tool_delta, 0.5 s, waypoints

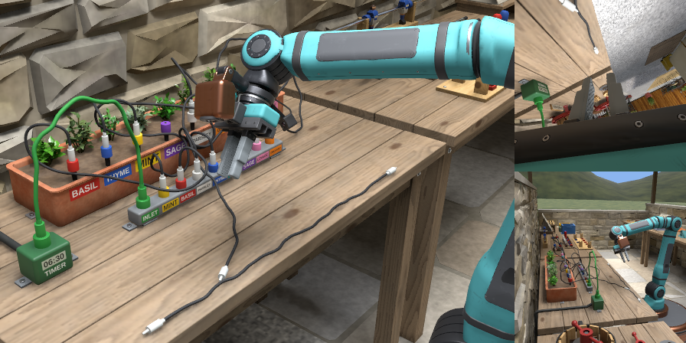R -44 519 1005, -31 72 -62, 71 -26 -66, 19. Camera 1527, 0 46 89, 100 -1 0

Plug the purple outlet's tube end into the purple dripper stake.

R578466623476491435500
